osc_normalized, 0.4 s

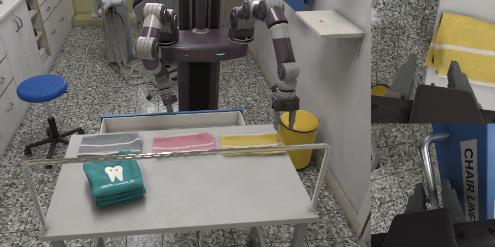R 264 -181 710, 50 17 -85, 86 0 51, 27. L 611 252 878, 20 0 -98, -1 -100 0, 50. Base. Camera 1737 -233 1696, -82 7 -57, 9 100 -1

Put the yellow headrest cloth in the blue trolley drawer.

[-0.023, -0.009, 0.038, 0.002, 0.299, -0.012, 0.43, 0.000, 0.000, 0.000, 0.000, 0.000, 0.000, -0.06, 0.000, 0.000, 0.000]
